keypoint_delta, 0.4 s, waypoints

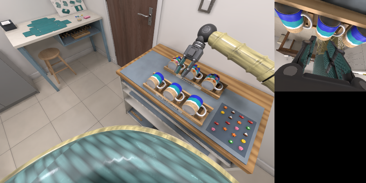R 253 453 484, -48 74 -48, 70 -2 -72, 32. Base. Camera 1439, 0 80 61, 100 0 0

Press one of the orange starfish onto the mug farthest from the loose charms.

R610482412553546554554548555 B500500500
